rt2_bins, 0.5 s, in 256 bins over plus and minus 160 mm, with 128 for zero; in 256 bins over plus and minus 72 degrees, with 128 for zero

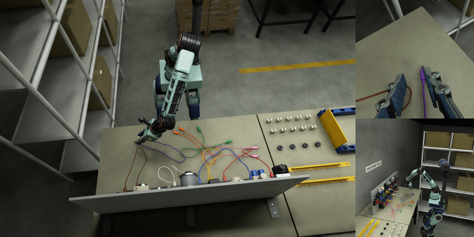R 449 -240 119, -18 -58 -80, -95 30 0, 34. Base. Camera 993 -42 1164, -53 2 -85, 9 100 -3

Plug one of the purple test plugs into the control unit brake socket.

0 124 124 96 124 129 111 192 128 128 128
